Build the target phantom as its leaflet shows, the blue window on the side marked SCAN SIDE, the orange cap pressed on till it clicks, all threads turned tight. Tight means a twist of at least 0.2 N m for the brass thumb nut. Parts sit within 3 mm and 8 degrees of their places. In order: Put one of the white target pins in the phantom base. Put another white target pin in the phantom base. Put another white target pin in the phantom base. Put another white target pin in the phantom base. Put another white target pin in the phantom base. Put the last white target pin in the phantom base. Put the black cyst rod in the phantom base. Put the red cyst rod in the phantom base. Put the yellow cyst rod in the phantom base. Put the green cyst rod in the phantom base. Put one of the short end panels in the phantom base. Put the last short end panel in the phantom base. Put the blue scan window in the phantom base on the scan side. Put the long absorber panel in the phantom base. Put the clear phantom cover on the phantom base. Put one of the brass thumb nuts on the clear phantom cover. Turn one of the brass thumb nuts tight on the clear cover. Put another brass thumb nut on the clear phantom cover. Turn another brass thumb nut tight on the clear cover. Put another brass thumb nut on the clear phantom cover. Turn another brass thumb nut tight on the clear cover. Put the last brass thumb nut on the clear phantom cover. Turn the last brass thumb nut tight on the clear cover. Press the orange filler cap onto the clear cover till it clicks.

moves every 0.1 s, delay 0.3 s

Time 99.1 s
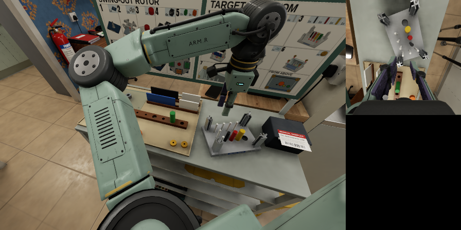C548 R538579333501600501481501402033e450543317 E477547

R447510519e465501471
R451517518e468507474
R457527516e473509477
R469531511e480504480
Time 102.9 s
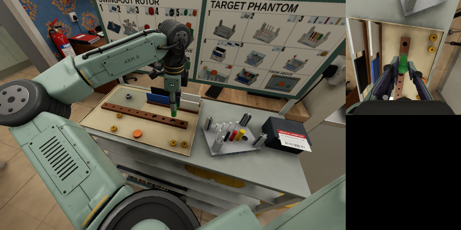C548 R501589347500600500481500402022e426550300 E477547

R553491484e533483519
R553497484e535495525
R554500483e538503529
R555501484e541499525
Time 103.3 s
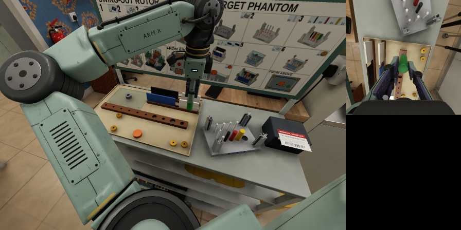C548 R521576341500600500481500402022e441537307 E477547

R553500484e543500523
R553500483e545505523
R553501483
R553503484
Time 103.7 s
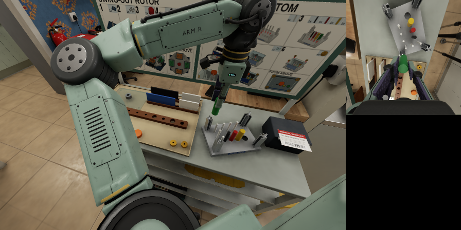C548 R544576334499600500481500402022e459537318 E477547

R547511486e543506513
R540523488e536518515
R525538493
R512546496
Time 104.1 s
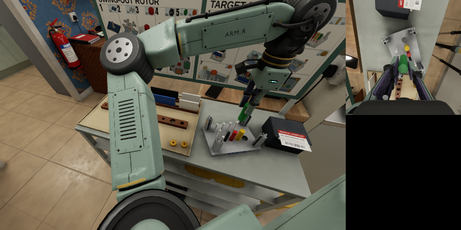C548 R566578327499600500481500402022e479538325 E477547

R503540499
R500527500
R500517500
R500509500e499501500
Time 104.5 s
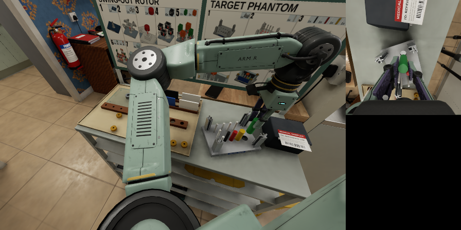C548 R573594324500600500481500402022e484547329 E477547

R500505500
hold
R499501500
hold
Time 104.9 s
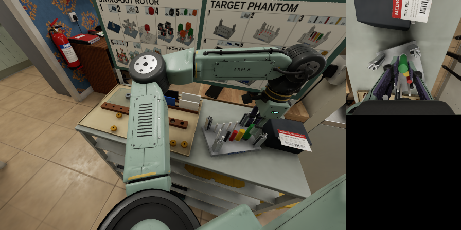C548 R573599324500600500481500402022e484549330 E477547

R500500500
hold
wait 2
R500505501
R500510501
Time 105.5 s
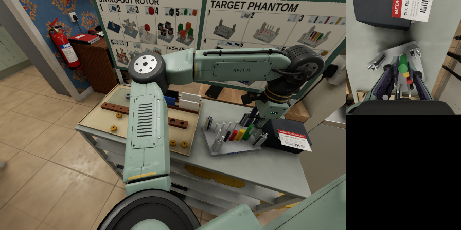C548 R573600324500600500481500402022e484549330 E477547

R500514500
R500513500
R500508500
R500503500
hold
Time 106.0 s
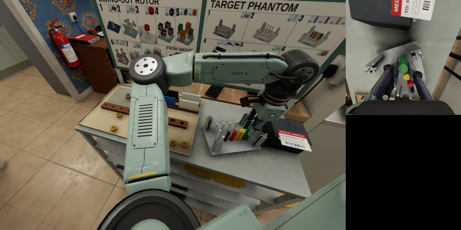C548 R573603324500600500481500402022e484551331 E477547

hold
R500502500500500500510
R500502500500500500508
hold
hold
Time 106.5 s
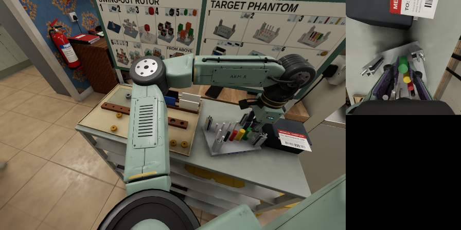C548 R573605324500600500481500402022e484552331 E477547

R500495500
R500487500
R500474500e501486496
R500460500e503479493
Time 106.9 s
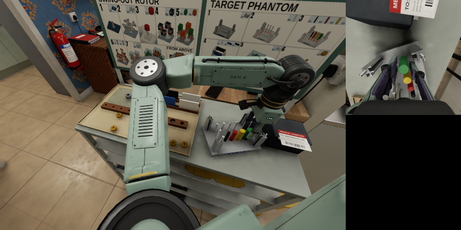C548 R573605324500600500481500402030e484552331 E477547

R495455504e499479492
R488458509500501500500e493485493
R477469518500502500488e483491494
R466482526e472499495
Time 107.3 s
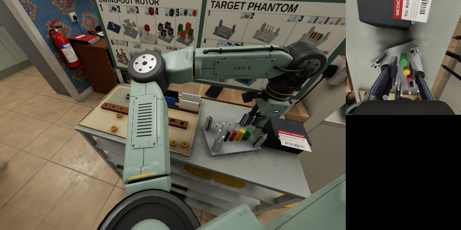C548 R573592325500600500481500402030e484545328 E477547

R458494532500502501500e465506496
R456499533500503501500e465509495
R457500533500503500500e467509494
R458500532500502500500e470510494
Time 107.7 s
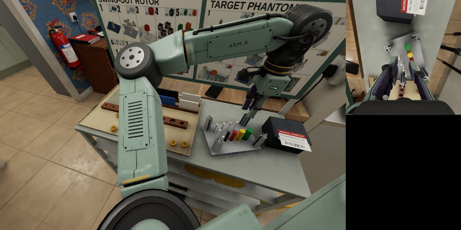C548 R562581333501600500479500402021e473544326 E477547

R456501533500502501500e471510493
R457503532500503501500e473507491
R458505532500503500500e473497486
R458508532501502501500e475497486
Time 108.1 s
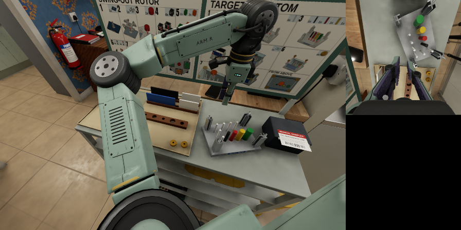C548 R543581347501600500475500403018e459549324 E477547

R460515531501502501500e479506491
R465524527500502500500e481516495
R473527521500502500500e485517497
R486523510e491514499
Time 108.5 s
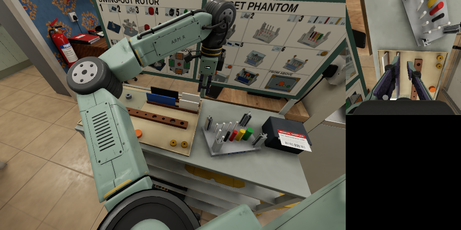C548 R525584361500600500472500404018e449550319 E477547

R496517503e496508500
R499512501
R500507500
R500504500
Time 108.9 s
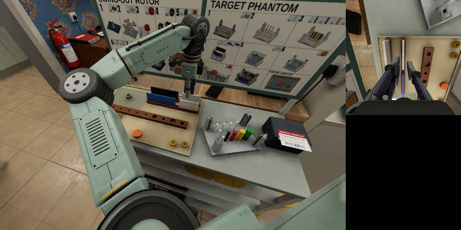C548 R516594368500600499469500405018e444556318 E477547

hold
hold
hold
hold
